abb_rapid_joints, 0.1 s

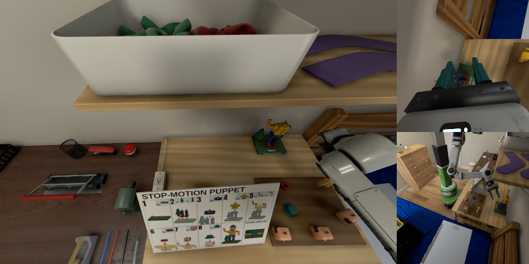R joints 65 54 -94 106 14 -69 -81, 951 -149 240, 72 -19 -67, -60 -65 -47, 43. Torso joints 555. Base. Head 20 53. Camera 512 220 669, 57 21 -80, 34 -94 0
MoveAbsJ [65.1,54.3,-94.3,105.7,13.7,-68.8,-80.7], vmax, fine, tool0;
g_MoveTo 43.4;
Set_torso [555.5];
Set_base [0.0,0.0,0.0];
Set_head [19.8,52.8];

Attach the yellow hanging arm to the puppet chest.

MoveAbsJ [61.9,51.0,-88.9,98.6,13.7,-82.6,-83.0], vmax, fine, tool0;
Set_head [19.7,52.7];
